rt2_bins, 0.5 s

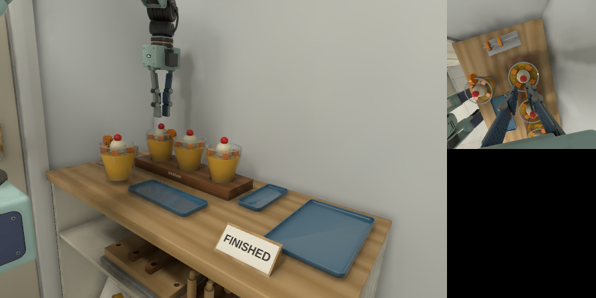R 567 235 188, 0 1 -100, 100 2 0, 22. Base. Camera -2 -445 298, 77 59 -25, 62 -78 6

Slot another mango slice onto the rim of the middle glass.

0 103 209 93 127 128 136 214 128 128 128
